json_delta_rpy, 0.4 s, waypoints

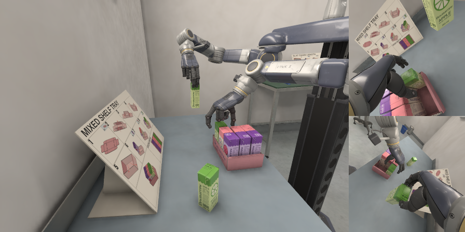R 498 -263 1142, 0 1 -100, 32 95 1, 43, tips 15 15 124, 24 73 125, 7 72 126, -11 43 56, -22 42 51. L 479 -78 1000, 5 -1 -100, -95 32 -5, 82, tips 15 1 124, 24 -95 126, 6 -95 125, -10 -42 63, -22 -40 58. Base. Camera 877 426 1293, -34 -87 -37, -92 39 -7

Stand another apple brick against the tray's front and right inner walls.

{"right": {"position": {"x": -0.1, "y": 0.1, "z": 0.8}, "grip": 0.29, "thumb": {"thumb_x": 1.7, "thumb_y": 13.0, "thumb_z": -1.1}, "index": {"index_x": -1.1, "index_y": -5.9, "index_z": -0.4}, "middle": {"middle_x": -0.3, "middle_y": -6.2, "middle_z": -1.4}, "ring": {"ring_x": -0.2, "ring_y": 0.3, "ring_z": -0.1}, "little": {"little_x": 0.7, "little_y": -0.8, "little_z": 0.6}}, "left": {"position": {"x": 0.1, "y": 1.0, "z": 12.3}, "rotation": {"roll": 0.1, "pitch": 0.1, "yaw": -0.5}, "thumb": {"thumb_x": 0.1, "thumb_y": 0.0, "thumb_z": 0.0}, "index": {"index_x": 0.0, "index_y": -0.2, "index_z": 0.0}, "middle": {"middle_x": -0.1, "middle_y": -0.3, "middle_z": -0.1}, "ring": {"ring_x": 0.0, "ring_y": 1.4, "ring_z": 2.1}, "little": {"little_x": 0.5, "little_y": 0.3, "little_z": 0.9}}}
